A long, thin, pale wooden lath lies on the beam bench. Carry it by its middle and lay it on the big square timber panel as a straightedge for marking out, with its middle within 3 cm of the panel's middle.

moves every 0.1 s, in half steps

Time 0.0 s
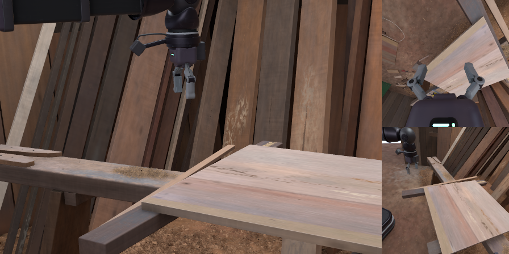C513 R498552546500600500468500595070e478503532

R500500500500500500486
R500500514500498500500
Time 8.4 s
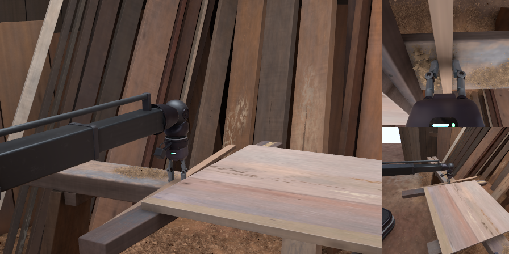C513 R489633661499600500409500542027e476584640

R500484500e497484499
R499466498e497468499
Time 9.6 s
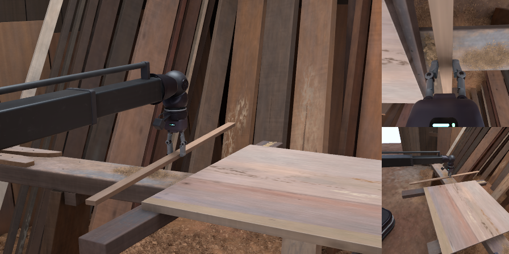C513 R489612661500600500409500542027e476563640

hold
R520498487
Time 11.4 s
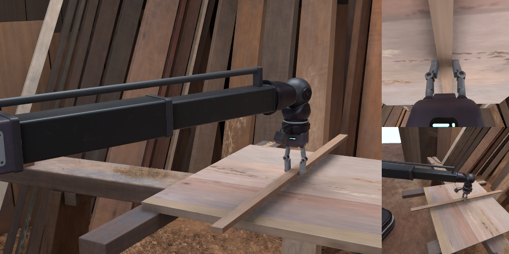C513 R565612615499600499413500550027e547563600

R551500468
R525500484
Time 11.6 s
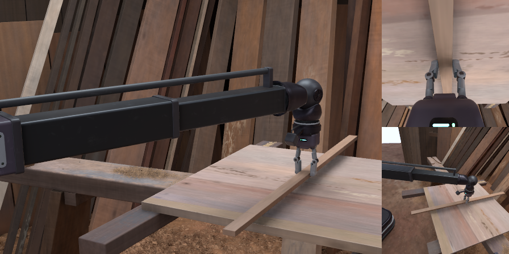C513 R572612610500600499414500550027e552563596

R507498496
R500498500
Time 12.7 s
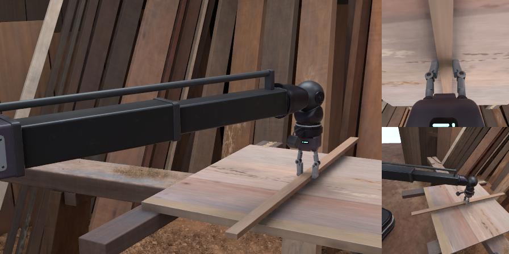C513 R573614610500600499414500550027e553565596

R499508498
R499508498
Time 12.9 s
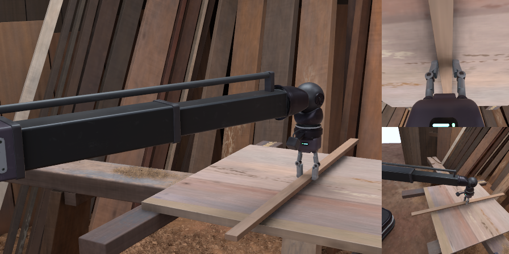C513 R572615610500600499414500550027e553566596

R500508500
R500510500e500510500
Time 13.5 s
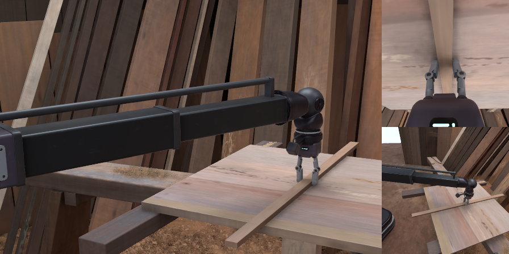C513 R573618610500600499414500550027e553569596

R500498500
hold
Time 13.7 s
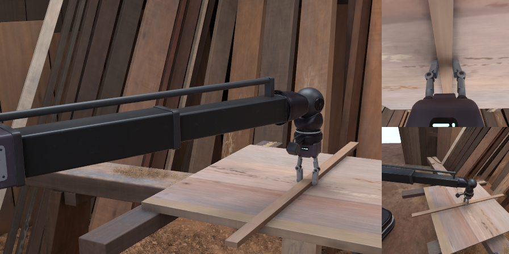C513 R573618610500600499414500550027e553569596

hold
hold
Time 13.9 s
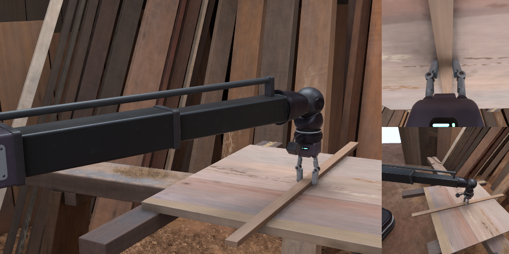C513 R572618610500600499414500550027e553569596

hold
R500500500500500500525
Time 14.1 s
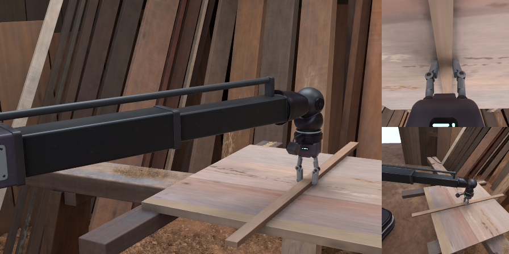C513 R573618610500600499414500550027e553569596

R500500500
hold
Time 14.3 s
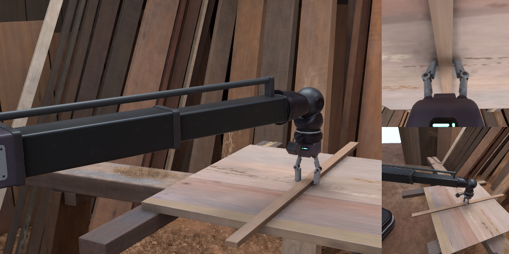C513 R573618610500600499414500550042e553569596

hold
hold
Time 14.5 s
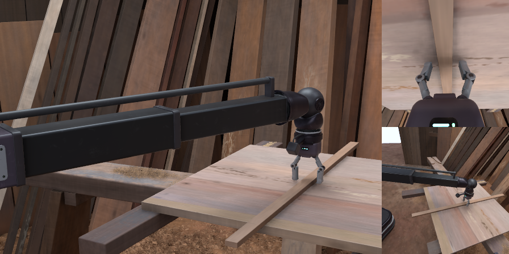C513 R573618610500600499414500550052e553569596

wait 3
R500498500
R500490500e499490498
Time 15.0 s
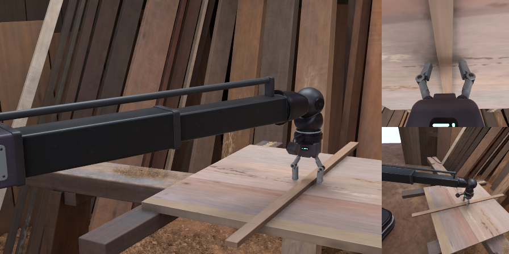C513 R573618610500600499414500550052e553569596

R500476500e499476498
R500460500e499464498
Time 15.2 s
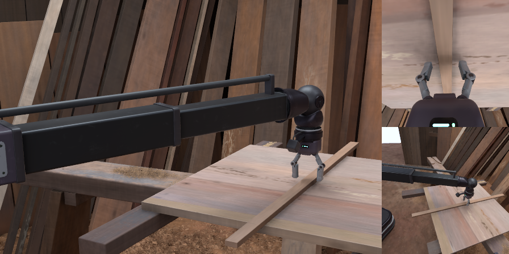C513 R573615610500600499414500550052e553567596

R500446500e499456498
R500442500e499456498
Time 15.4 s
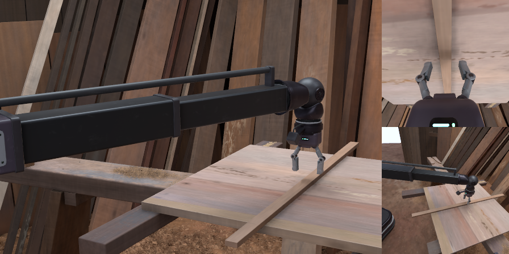C513 R573610610500600499414500550052e553562596

R500442500e499456498
R500442500e499458498
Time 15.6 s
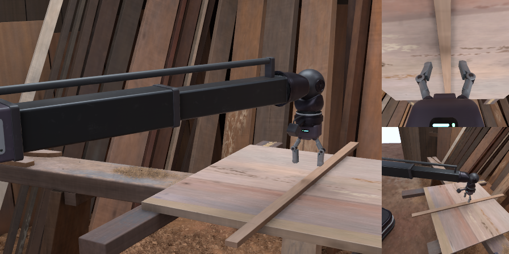C513 R573605610500600499414500550052e553557596

R499444498e499458498
R499448498e499458498
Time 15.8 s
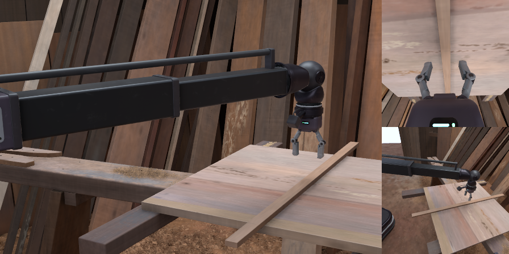C513 R573600610500600499414500550052e553552596

R500460500e500460500
R500478500e500478500
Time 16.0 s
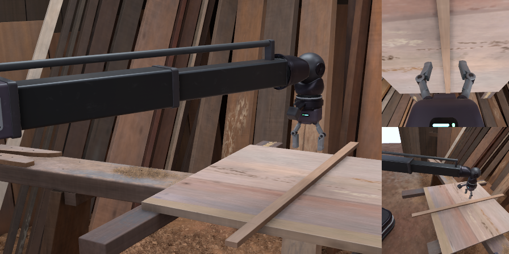C513 R573596610500600499414500550052e553547596

hold
hold
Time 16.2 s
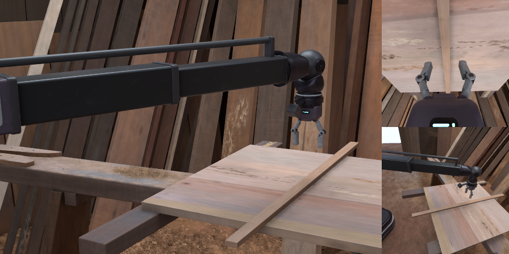C513 R572595610500600499414500550052e553546596

hold
hold
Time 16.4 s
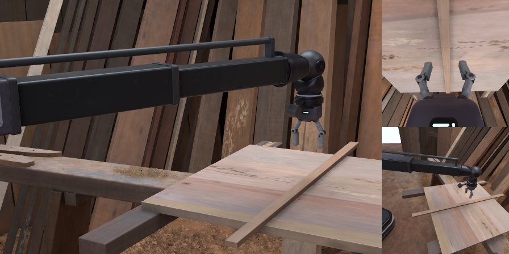C513 R572595610500600499414500550052e553546596

hold
hold
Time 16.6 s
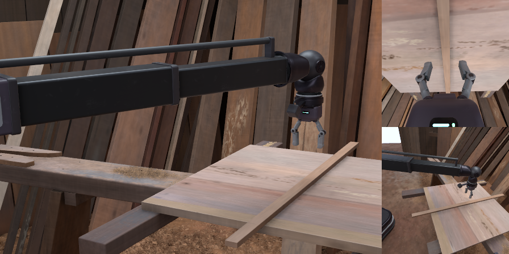C513 R572595610500600499414500550052e553546596

hold
hold
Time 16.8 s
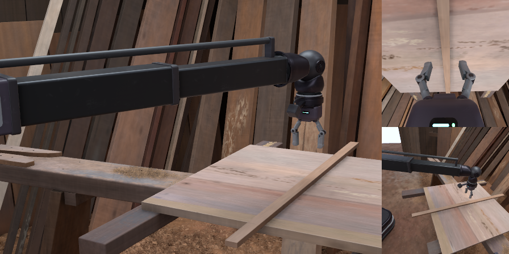C513 R572595610500600499414500550052e553546596

hold
hold
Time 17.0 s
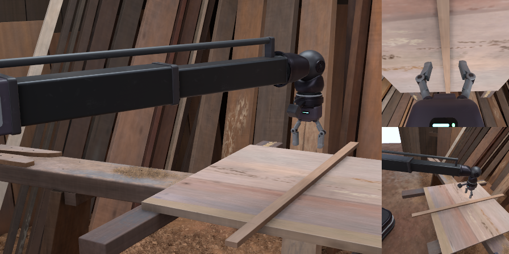C513 R572595610500600499414500550052e553546596

done
